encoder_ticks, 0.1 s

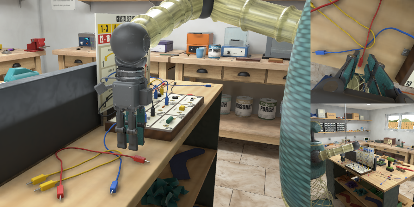R joints 105 11 79 117 -81 -76 88, 497 178 936, 0 0 -100, 26 -96 0, 24. Torso joints 605. Base. Camera 52 684 1219, 57 -77 -27, -80 -60 2
3241,2171,2941,3380,1131,1184,3053,24,605,0,0,2048

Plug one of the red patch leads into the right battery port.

3240,2171,2939,3380,1129,1186,3052,24,605,0,0,2048
